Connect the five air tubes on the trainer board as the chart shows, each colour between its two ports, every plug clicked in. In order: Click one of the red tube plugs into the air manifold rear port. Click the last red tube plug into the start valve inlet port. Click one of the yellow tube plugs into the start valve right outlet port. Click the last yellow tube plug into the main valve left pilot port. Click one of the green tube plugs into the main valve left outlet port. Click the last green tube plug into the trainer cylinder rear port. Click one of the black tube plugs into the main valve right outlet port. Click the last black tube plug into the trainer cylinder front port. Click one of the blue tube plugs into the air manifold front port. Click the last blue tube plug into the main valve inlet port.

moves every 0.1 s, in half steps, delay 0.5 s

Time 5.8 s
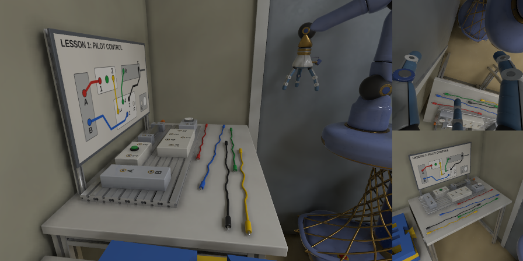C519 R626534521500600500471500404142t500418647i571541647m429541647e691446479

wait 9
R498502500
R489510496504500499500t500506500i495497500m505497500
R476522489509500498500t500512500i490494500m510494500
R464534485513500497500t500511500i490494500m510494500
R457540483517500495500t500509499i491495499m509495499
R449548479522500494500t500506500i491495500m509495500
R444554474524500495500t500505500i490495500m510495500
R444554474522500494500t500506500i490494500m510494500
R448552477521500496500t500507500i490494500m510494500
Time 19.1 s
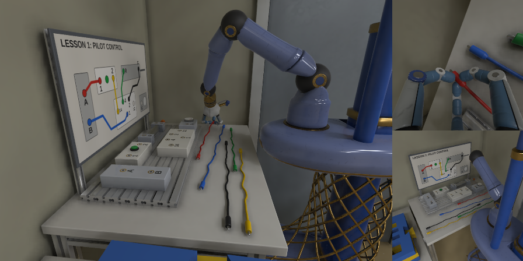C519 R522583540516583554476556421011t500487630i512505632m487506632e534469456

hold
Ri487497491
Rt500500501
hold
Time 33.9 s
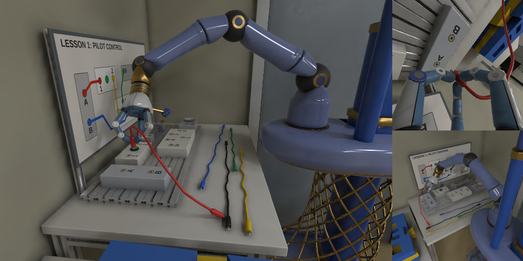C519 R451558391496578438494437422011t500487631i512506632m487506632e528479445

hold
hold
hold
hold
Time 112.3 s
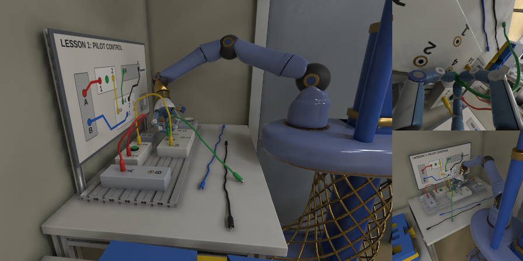C519 R470569453517574435503434425012t500486632i512505632m488507632e533489485

hold
hold
hold
hold
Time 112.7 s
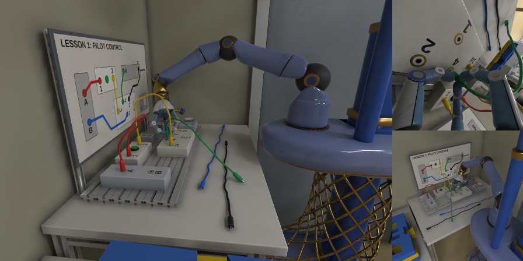C519 R469571452517575436503434425012t500485632i512506632m488507632e532490485

hold
hold
R500504500511504504500
R500506502525508509500
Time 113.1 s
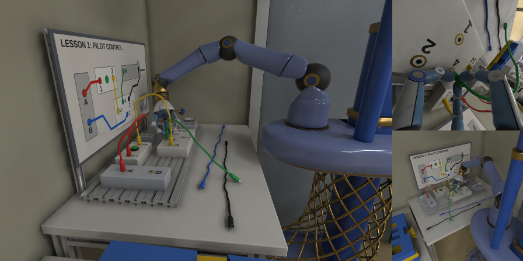C519 R469571452517575436503435424012t500485632i512506632m488507632e532490485

R501506504531510510500
R503506507531510508500i486497491m514496490
R500506508531510508500t500504495i490494493m510493493
R500506508529510508500t500504495
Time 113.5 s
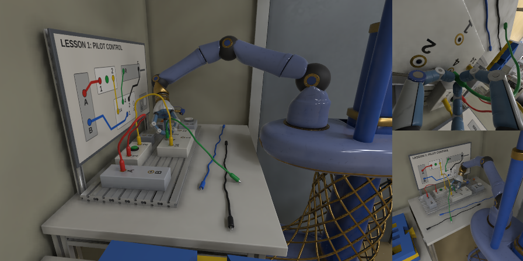C519 R469571452517575436503435424012t500486632i512506632m487507632e533488484

R501504506519506506500t500503497
Rt500501500
Ri489496494
hold
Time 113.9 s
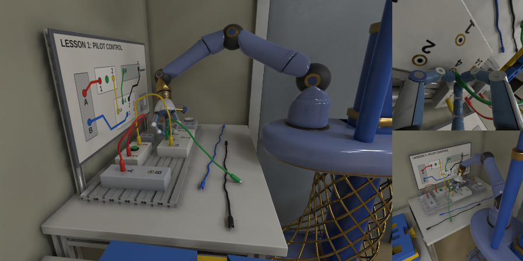C519 R469572452508587451502450413013t500486632i512508632m488509632e535478480

hold
hold
hold
hold
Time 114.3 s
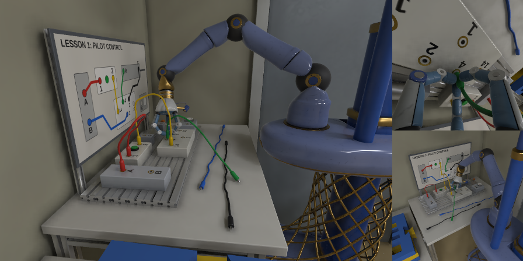C519 R469572453502593463499463407009t500489628i513505631m487505631e537472475

hold
hold
R498504500
R499504496
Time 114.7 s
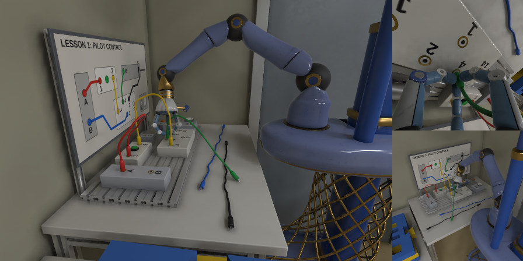C519 R469572453502593463499463407009t500489629i512505631m487505631e537472475

R499504496
R499506496
Ri489497494m511497494
R500504498
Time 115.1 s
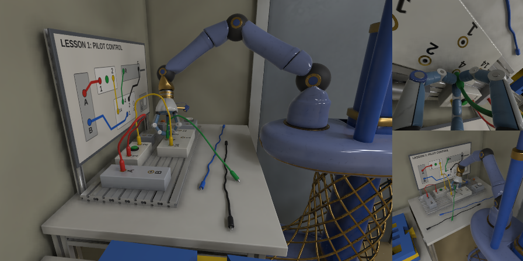C519 R469572453502593463499463407009t500489629i512505631m487505631e537472475

hold
hold
hold
hold
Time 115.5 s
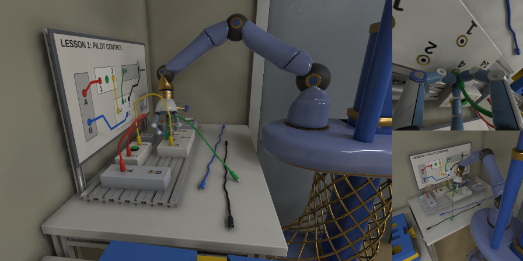C519 R469573453502593463499463407009t500489629i512505631m487505631e537472475

Ri492498496m508498496
Rt500501500i498499499m502499499
Rt500499500i501500500m499500500
R500506500t500498500i501501500m499501500
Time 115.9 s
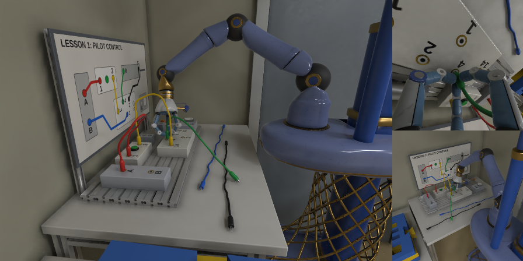C519 R469573453502593463499463407009t500489629i512505631m487505631e537472475

Rt500497500i501501500m498501500
Ri501501500
Rm499501500
Ri501501500
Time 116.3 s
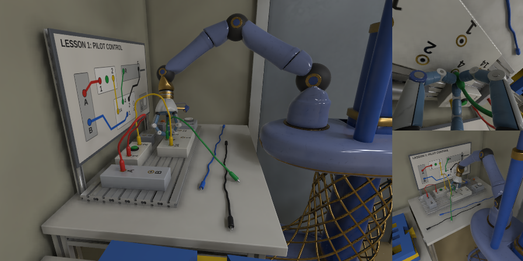C519 R469573452502593463499463407010t500489629i513505631m487505631e537472475

hold
hold
R500498498t500499501m500501500
R501494496500498502500t500498503i500502501m499502501
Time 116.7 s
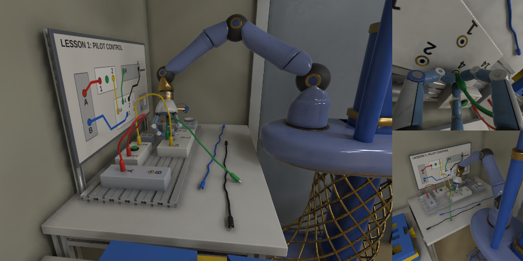C519 R469573452503593463499463407014t500486629i514506631m485506631e537472475

R501490494502496502500t500497503
R503488495502494502500i501502501m499502501
R503490495502494502500t500498502
R500492498502496502500
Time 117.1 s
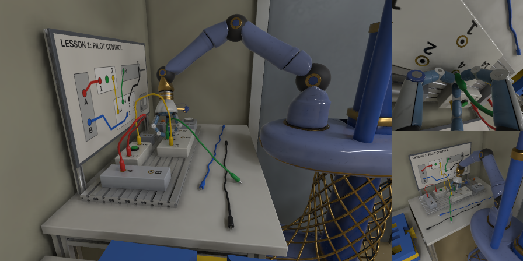C519 R469573452503593463499463407016t500486629i515507631m485506631e537472475

R500496498
hold
hold
Rt500504500i497499500m503499501
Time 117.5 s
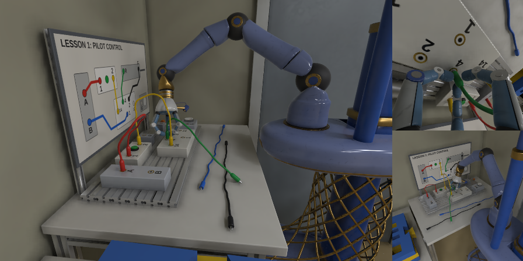C519 R470571451502593464503464407019t500483632i516508632m484508632e538470474

Rt500506500i496498500m504498501
Rt500501500i496498500m504498500
Rt500499499i496498500m505497499
Ri495498500m501500499
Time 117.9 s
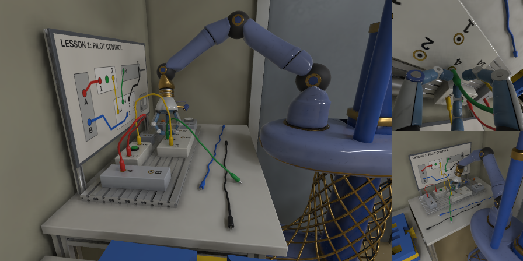C519 R470571451502593464504464407020t500482633i516509633m484509632e538470474

Rt500506497i495497496m505497496
Rt500512493i487493489m513493489
Rt500514492i486492487m516491487
R500500498502500500500i485492487m516491487
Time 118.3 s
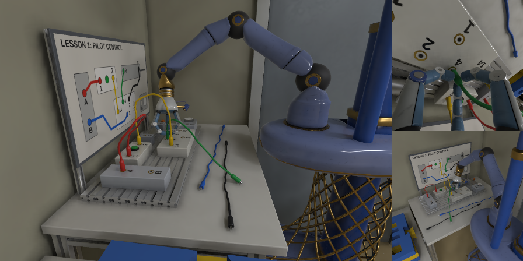C519 R470571451502593464504464407014t500484633i513507633m487507633e538470474

R501500496512500500500t500515490i484491486m517490486
R501502494518500502500t500516489i482491485m518490485
R501508494514500501500t500517488i481491484m519489484
R501512496
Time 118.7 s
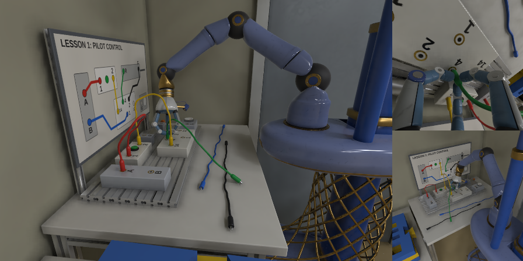C519 R470571452502594465504465407011t500485632i511506632m489506632e538470474

R501516496m518489485
R501520496
R501520496
R501516494
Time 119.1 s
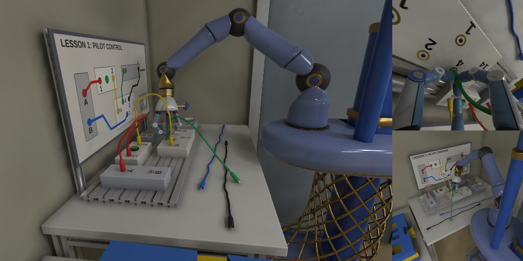C519 R470571452501596473504473404010t500485632i511505631m489506631e538468470

hold
Rt500516488i482492486
hold
hold
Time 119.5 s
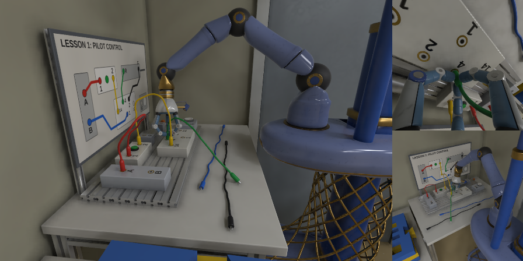C519 R469573452501597475504475403010t500486632i511505630m489507631e538468469

R500504498
R502496500
R502494500
hold
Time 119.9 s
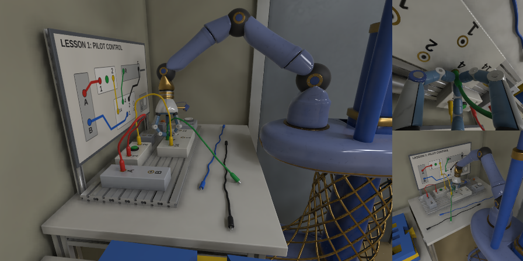C519 R469573452501597475504475403010t500486632i511505630m489507631e538468469

Rt500516487i482493487
R500496498
hold
hold
hold
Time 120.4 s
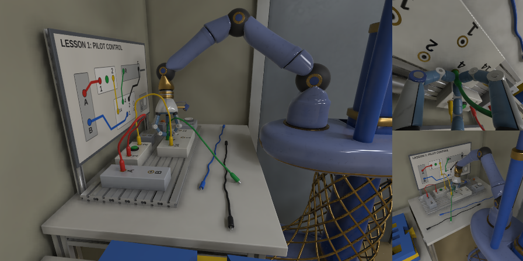C519 R470572452501597474504474403009t500486632i511505631m489506631e538468469

R500498500t500514489i484493488m516490487
Rt500506496i493497496m507495496
Rt500499500i499500500m501500500
Rt500499500i501501500m499501500
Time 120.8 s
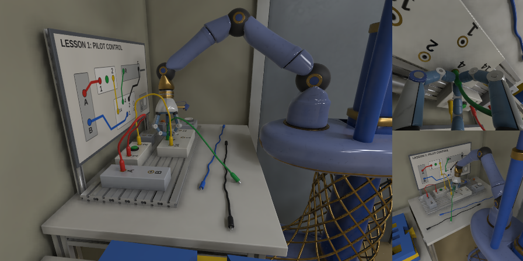C519 R470572452501597474504474403009t500487632i511505631m489506631e538468469

R502500502t500498500
R500498508t500497499i501501499m499501499
R500494522t500495500i504503500m497502500
R498488538t500491500i510506500m491505500
R498482551500506500500t500489502i513509500m487507500
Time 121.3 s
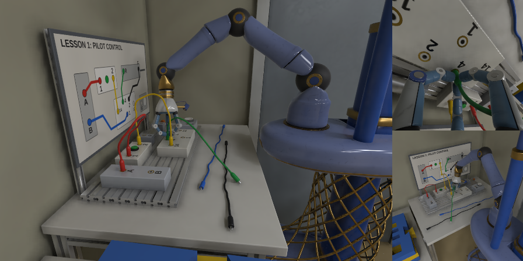C519 R470572452501597474504474404011t500486632i512505632m488506632e538468470

R500480551502514500500t500492501i509506500m490505500
R508484538504526501500t500496500m495503500
R518486522506538499500i501500500m499500500
R535484507506548499500e532452472
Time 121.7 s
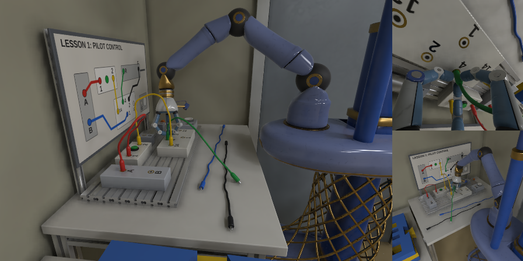C519 R470571455501597474504474404019t500481632i515508632m485509632e539468472

R552484494507552497500m501500500
R569482481509558498500
R582482468509562496500
R591484453507562495500
